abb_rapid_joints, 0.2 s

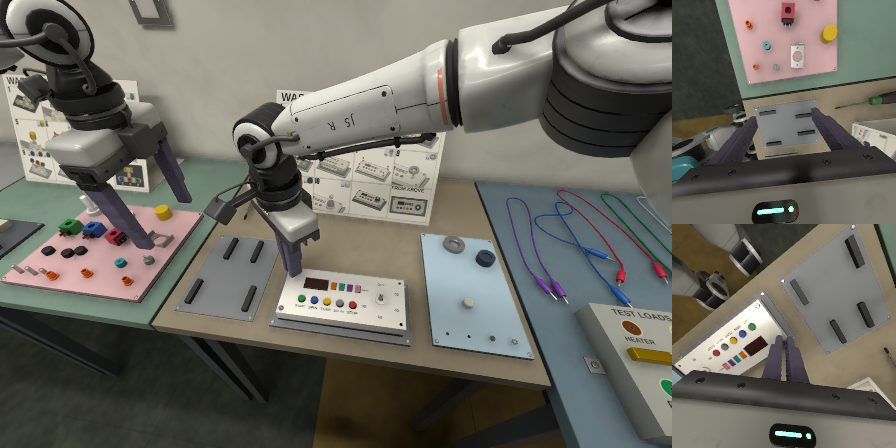R joints 113 -11 -119 72 -56 68 120, 441 97 49, 0 0 -100, 76 65 0, 7. L joints 126 53 -120 98 -70 87 -57, 462 305 148, 0 0 -100, 99 -10 0, 101. Torso joints 279. Base. Camera 151 3 451, 71 3 -70, 4 -100 0
T_ROB_R: MoveAbsJ [112.6,-11.0,-119.3,72.4,-56.2,67.5,120.0], vmax, fine, tool0;
T_ROB_R: g_MoveTo 7.4;
T_ROB_L: MoveAbsJ [126.3,53.3,-120.3,98.4,-69.5,87.2,-57.0], vmax, fine, tool0;
T_ROB_L: g_MoveTo 100.9;
Set_torso [279.5];
Set_base [0.0,0.0,0.0];

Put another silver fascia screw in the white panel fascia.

T_ROB_R: MoveAbsJ [115.2,-12.5,-123.0,72.7,-51.4,64.9,144.6], vmax, fine, tool0;
T_ROB_R: g_MoveTo 0.4;
T_ROB_L: MoveAbsJ [126.3,53.2,-120.2,98.3,-69.4,87.3,-57.0], vmax, fine, tool0;
